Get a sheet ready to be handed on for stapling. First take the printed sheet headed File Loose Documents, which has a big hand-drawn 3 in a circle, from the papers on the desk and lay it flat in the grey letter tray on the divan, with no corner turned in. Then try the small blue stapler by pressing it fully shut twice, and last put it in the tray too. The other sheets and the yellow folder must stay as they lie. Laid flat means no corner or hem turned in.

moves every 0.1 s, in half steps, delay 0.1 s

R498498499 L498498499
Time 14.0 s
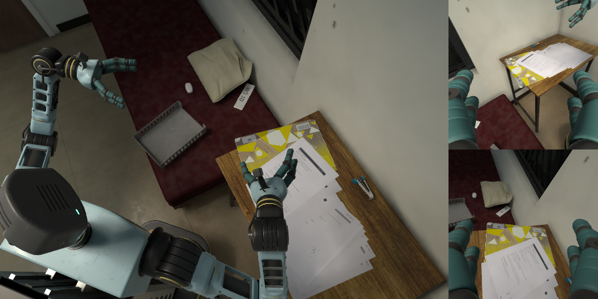C566 R522673316509546588592462510112t519434631i519566631m481566631r481434631e518715232 L419667382594532486483509402112t519566631i519434631m481434631r481566631e333708354

R498496499 L498496499
R498486499e500486500 L498486499e500488500
R497472497e500474500 L497472497e500474500
R497456497e500458500 L497456497e500458500
R497444497e504446501 L497444497e502448501
R498438499e507438501 L498438499e503442503
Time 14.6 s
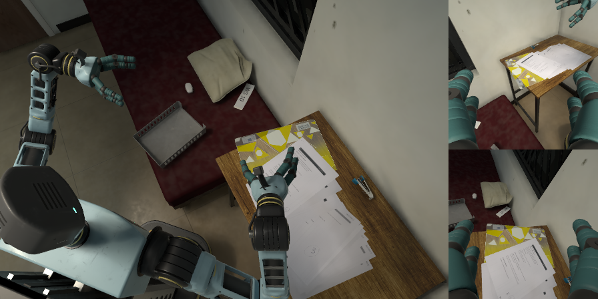C566 R522669316509546588592463511112t519434631i519566631m481566631r481434631e518711232 L419663382594532486482509402112t519566631i519434631m481434631r481566631e334704354

R498438499e507438501 L498438499e503442503
R498440499e504442501 L498442499e502444501
R498444499e502446501 L498444499e500446500
R498444499e500446500 L498446499e500448500
R497446497e500448500 L498446499e500448500
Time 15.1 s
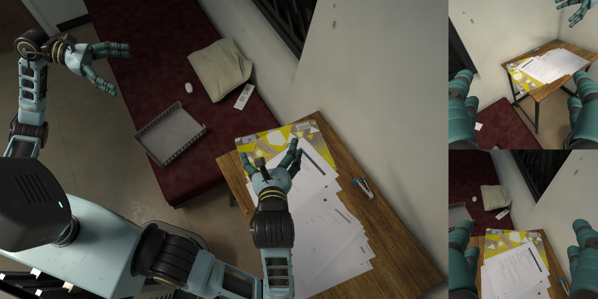C566 R522657316509546588592463511112t519434631i519566631m481566631r481434631e519699232 L419650382594532486482509402112t519566631i519434631m481434631r481566631e334692355

R498448496e498450499 L497450497e500450500
R498450496e498450499 L497450497e500450500
R498450499e498450499 L497450497e500452500
R498448499e500448500 L498448499e500450500
R498448499e500450500 L498450499e500450500
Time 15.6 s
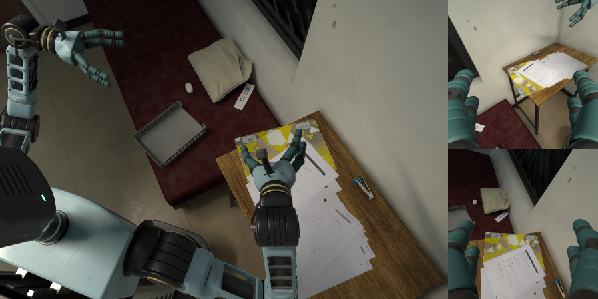C566 R522645316509546588592463511112t519434631i519566631m481566631r481434631e519686232 L419638382594532486482509402112t519566631i519434631m481434631r481566631e334679355

R498450499e500450500 L498450499e500450500
R497450497e498452499 L497452497e500452500
R497456497e494456498 L498456496e500456497
R497468497e491468498 L498468496e498464496
R498482499 L498482499
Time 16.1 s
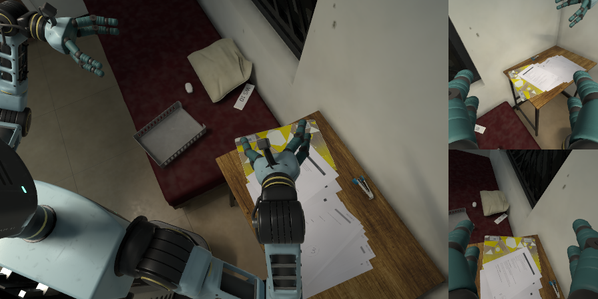C566 R522635316509546588592463510112t519434631i519566631m481566631r481434631e518676232 L419628382594532486483509402112t519566631i519434631m481434631r481566631e334669354

hold
hold
hold
hold
hold
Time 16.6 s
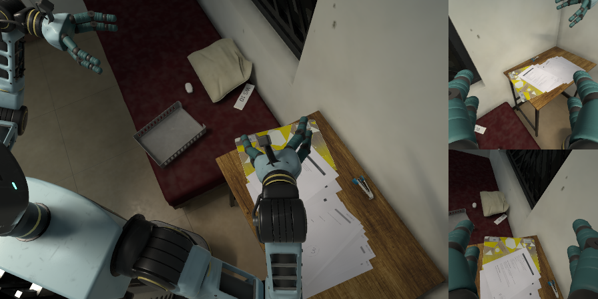C566 R522633317509546588592463511112t519434631i519566631m481566631r481434631e518675232 L419627382594532486482509402112t519566631i519434631m481434631r481566631e333668354

R503518490493498499500t500501500i500499500m500499500r500501500
R510542482484496497500t500505502i500492503m500492503r500508503
R519570471475494495500t500503500i500497500m500497500r500503500
R522590464468494494500t500506502i500490503m500490503r500510503
R526604459462492492500t500502499i500499499m500499499r500501499
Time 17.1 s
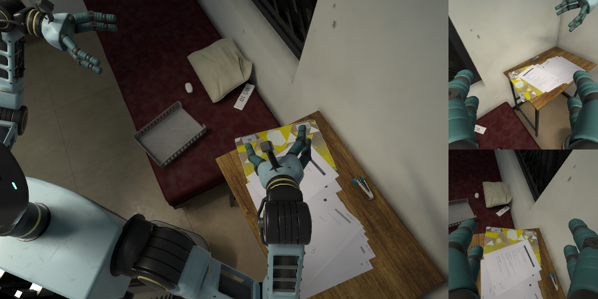C566 R525644313507556583591462518106t519438632i519560633m481560633r481440633e514679230 L419627382594532486482509402112t519566631i519434631m481434631r481566631e333668354

R529610456460492492500t500504501i500494501m500494501r500506501
R532614456457492492500t500511502i500483502m500483502r500517502e464508459
R532616456457492492500t500502499i500500498m500500498r500500498e467488443
R529616456455492491500i500502497m500502497r500498497e472480440
R530616455455492491500t500498498i500505497m500505497r500495497e476480448
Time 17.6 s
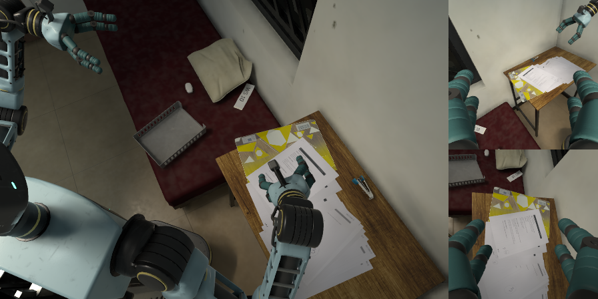C566 R532669304506577563587465534093t519444632i519553633m481553633r481447633e506681220 L419627382594532486482509402112t519566631i519434631m481434631r481566631e333668354

R530616455457492492500t500502499i500500499m500500499r500500499
R530616455457492492500t500504501i500493501m500493501r500507501
R529618456457492492500t500503500i500497500m500497500r500503500
R529618456457492492500t500505501i500492501m500492501r500508501
R530618458458492491500t500513500i500481500m500481500r500519500
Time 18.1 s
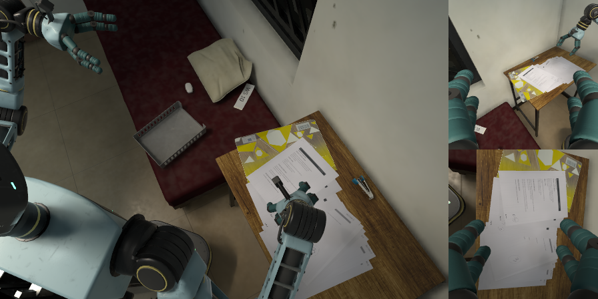C566 R538695294508593536583474550086t519448632i519550632m481550632r481450632e502677213 L419627382594532486482509402112t519566631i519434631m481434631r481566631e333668354

R530616458458492491500t500502499i500497499m500497499r500503499
R530616458457492490500t500501499
R530616458457490490500t500504499i500496499m500496499r500504499
R530616458458490491500t500502500i500501500m500501500r500499500
R529612459461492491500t500503500i500499500m500499500r500501500
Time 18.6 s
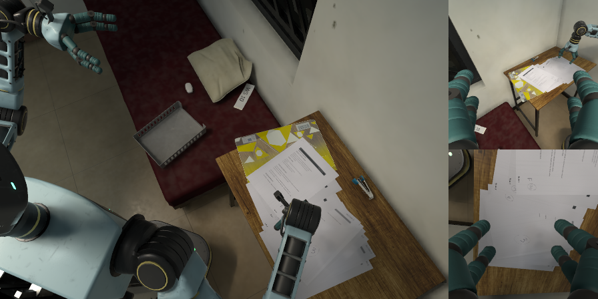C566 R545721284512599506578487562069t519456631i519541631m481541631r481459631e506671212 L419627382594532486483509402112t519566631i519434631m481434631r481566631e333668354

R527604462462492492500
R523592467467494493500i500499500m500499500r500500499e535488530
R520576473472494492500t500504500i500493500m500493500r500507500
R515558479480496493500t500500499i500500499m500500499r500501500
R510534485t500505500i500493500m500493500r500507500
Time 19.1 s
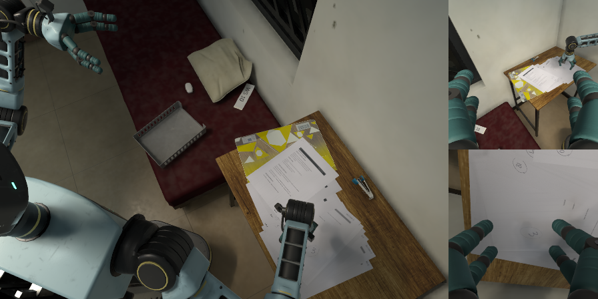C566 R551740277517597483574499567065t519458631i519539631m481539631r481461631e513668217 L419627382594532486483509402112t519566631i519434631m481434631r481566631e333668354

R504516493t500499500i500503500m500503500r500497500
hold
R498500499500500500500t500498500r500496500
hold
hold
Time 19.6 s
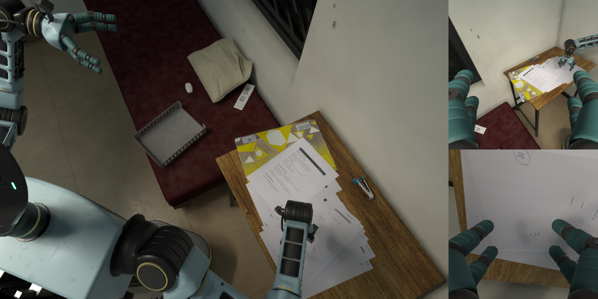C566 R551743276517597481574500567068t519458631i519542631m481542631r481458631e514668218 L419627382594532486483509402112t519566631i519434631m481434631r481566631e333668354

R498508499
R497520497
R497534497
R498542499
R500544500500500500500
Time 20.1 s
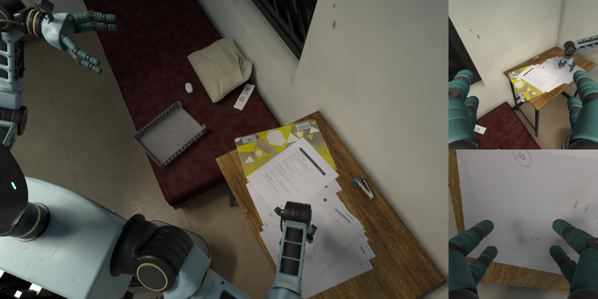C566 R551748276517597481574500567068t519458631i519542631m481542631r481458631e515669220 L419627382594532486483509402112t519566631i519434631m481434631r481566631e333668354

R500544497
R500538497500498500500
R500530497
R498518499
hold
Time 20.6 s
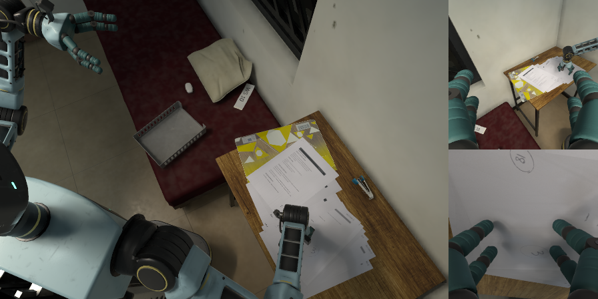C566 R552756276517597481573500568068t519458631i519542631m481542631r481458631e515671222 L419627382594532486483509402112t519566631i519434631m481434631r481566631e333668354

hold
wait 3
R497498497
R497496497
hold
hold
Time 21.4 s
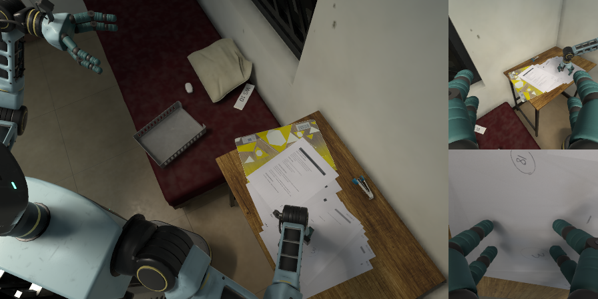C566 R551756276517597481573500568068t519458631i519542631m481542631r481458631e515671222 L419627382594532486482509402112t519566631i519434631m481434631r481566631e333668354

hold
R498500499
R498504499e496510502
R501508498500502500500
R501510498
R500512500
R498512499
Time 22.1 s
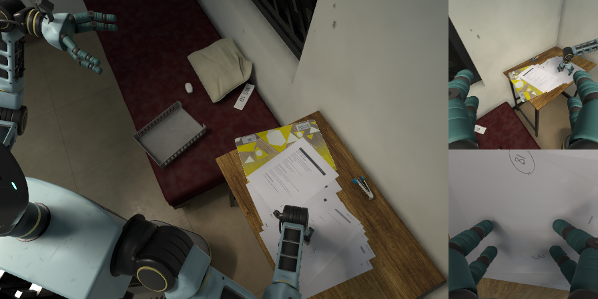C566 R552757276517597481574500567068t519458631i519542631m481542631r481458631e515672222 L419627382594532486482509402112t519566631i519434631m481434631r481566631e333668354

R498498499
hold
hold
hold
hold
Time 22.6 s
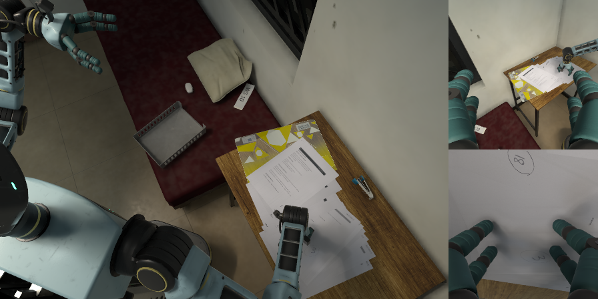C566 R552757276517597481574500567068t518458631i519542631m481542631r481458631e515672223 L419627382594532486482509402112t519566631i519434631m481434631r481566631e333668354

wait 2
R498500499
R498502499
hold
R498504499
hold
Rt500501500i500499500m500499500r500501500
R498502499t500503500i500496500m500496500r500504500
Rt500508499i500489499m500489499r500511499
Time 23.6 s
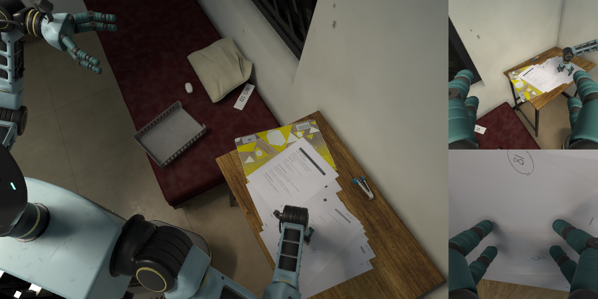C566 R552757276517597481574500567068t518458631i519542631m481542631r481458631e515672223 L419627382594532486482509402112t519566631i519434631m481434631r481566631e333668354

Rt500513499i500482498m500482498r500518498
Rt500514499i500480498m500482498r500518498
R497502497t500513498i500481497m500485497r500515497
Rt500509500i500489499m500492499r500509499
Rt500506500r500504500
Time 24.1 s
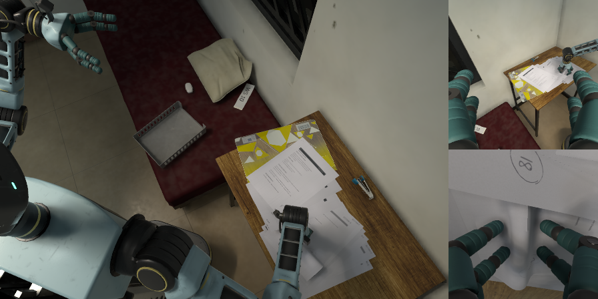C566 R552758276517597481574500567033t518474629i519523629m481521629r481479629e515672223 L419627382594532486483509402112t519566631i519434631m481434631r481566631e333668354

Rt500503501i500499501m500500501r500500501
R500502497
Ri500501501m500502501
Rr500498501
Ri500501501m500502501
Rt500499501i500503501m500503501r500497501
Rt500496501i500507501m500506501r500493501
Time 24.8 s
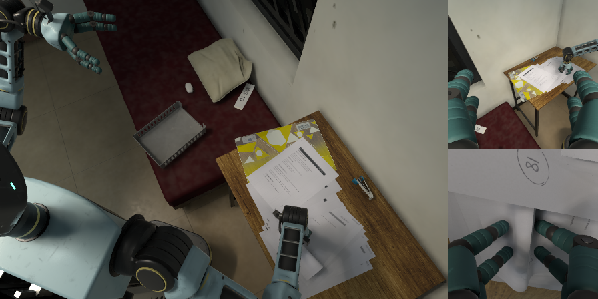C566 R551757276517597481574501567028t518476630i519521630m481522630r481479630e515672223 L419627382594532486482509402112t519566631i519434631m481434631r481566631e333668354

Rt500492501i500511501m500510501r500490501
Rt500491500i500512501m500510500r500490500
Rt500491500i500511501m500507500r500493500
Rt500492500i500510501
Rt500493501i500509501
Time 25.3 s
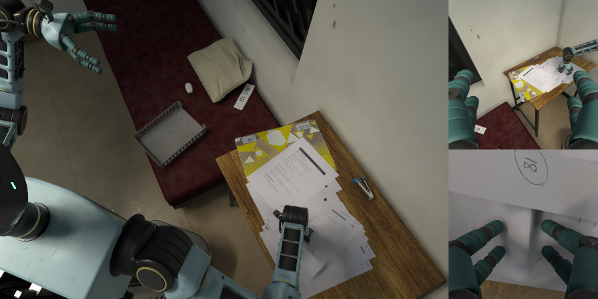C566 R552757276517597481574500567046t518468630i519530630m481532631r481468631e515672223 L419627382594532486482509402112t519566631i519434631m481434631r481566631e333668354

Rt501497501i500505501m500499500r500501500
Rt500502500i500497500m500496500r500504500
R500502497t500508499i500488498m500489498r500511498
Rt500512498i500482497m500483497r500517497
Rt500513498i500481496m500484496r500516496
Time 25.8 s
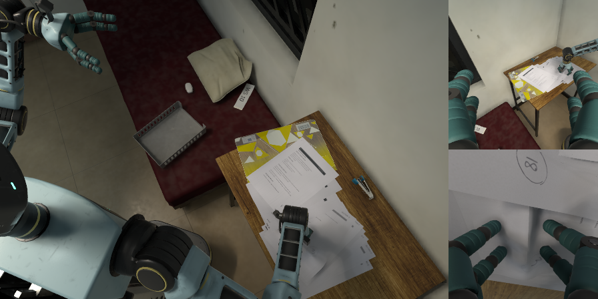C566 R552757276517597481574500567038t518471630i519525630m481524630r481476630e515672223 L419627382594532486482509402112t519566631i519434631m481434631r481566631e333668354

Rt500510499m500490498r500510498
Ri500495500m500496500r500504500
Ri500500501m500501501r500499501
Rt500501501i500502502m500502502r500498502
Ri500502502m500503502r500497502
Rt500500501i500503502
Rm500502501r500498501
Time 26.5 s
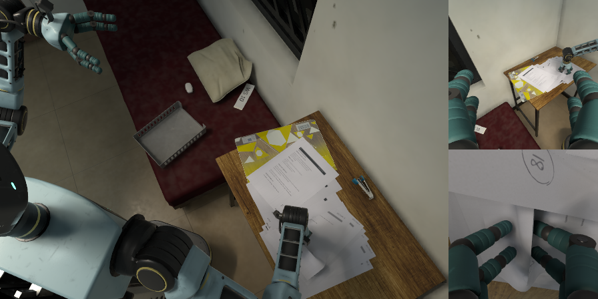C566 R552757276517597481574501567019t518480630i519515630m481518630r481482630e515672223 L419627382594532486483509402112t519566631i519434631m481434631r481566631e333668354

R500498500
R500494500t500499501i500504502m500503501r500497501
R500488500t500498501i500506502m500504501r500496501
R498484499i500506501
R497486497i500504500
hold
